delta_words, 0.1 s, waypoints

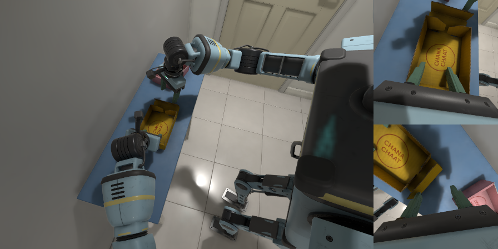R -36 575 501, -12 99 1, -63 -9 77, 71. L -94 618 325, 16 77 61, 97 0 -26, 52. Base. Camera 635, 6 85 52, 100 -7 0

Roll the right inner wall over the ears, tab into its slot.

R left 6 up 9 near 17 tipaway 0 open 1 L right 2 down 17 near 1 tipnear 1 close 1 B499500500
